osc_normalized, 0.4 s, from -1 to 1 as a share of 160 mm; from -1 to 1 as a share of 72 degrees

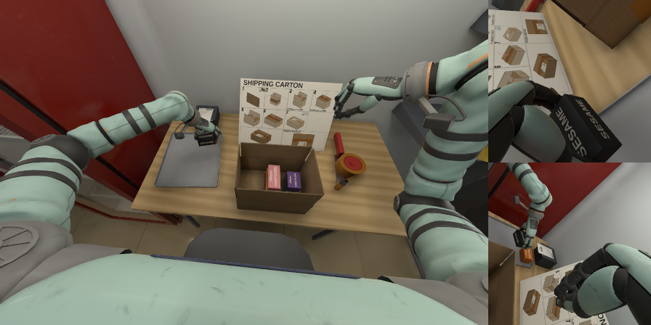R 395 -188 387, 15 21 -97, 55 79 26, 0, tips 10 35 104, 18 41 105, 3 42 105. L 515 205 133, 15 26 -96, -32 93 20, 68, tips 13 2 105, 17 -78 105, 4 -78 105. Base. Camera 72 7 645, 54 5 -84, 9 -100 0

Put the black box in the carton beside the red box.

[0.001, -0.002, -0.001, 0.000, 0.000, 0.000, 1.00, 0.000, 0.000, 0.000, 0.000, 0.000, 0.000, 0.000, 0.000, 0.000, -0.253, -0.375, 0.542, 0.000, 0.002, 0.295, -0.32, 0.000, 0.000, 0.000, 0.000, 0.000, 0.000, 0.000, 0.000, 0.000, 0.000, 0.000, 0.000]
